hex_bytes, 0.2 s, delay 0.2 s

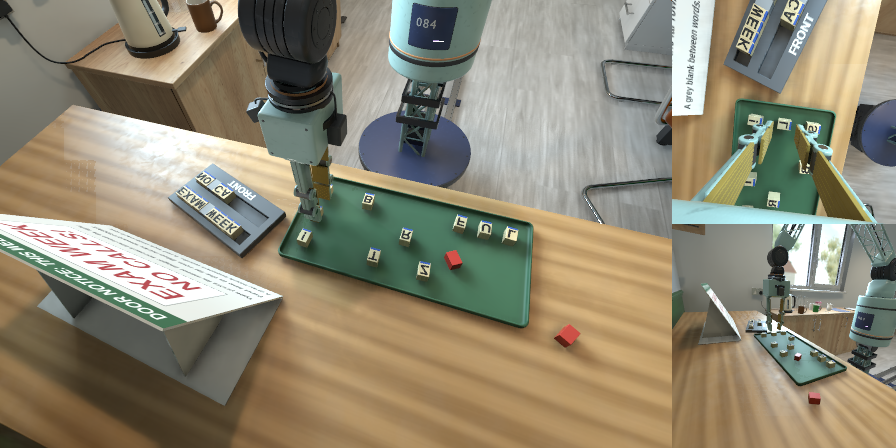R -63 527 414, 0 100 0, 34 0 94, 44. Camera 592, -4 83 56, 100 5 0

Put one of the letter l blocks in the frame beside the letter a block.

7FD803889800800800BFF
